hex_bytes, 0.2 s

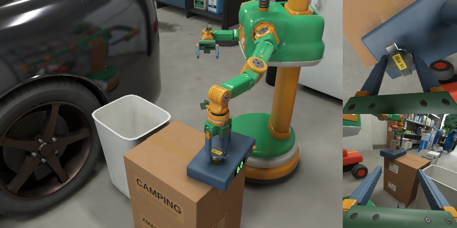R 142 708 1525, -7 7 -100, -100 -3 7, 80. L 117 771 882, -2 100 -4, 84 3 54, 56. Camera 1294, -3 56 83, 100 5 0

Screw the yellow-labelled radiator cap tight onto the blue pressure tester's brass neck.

7FF8038058008008000007FF7FB8058087F366E707
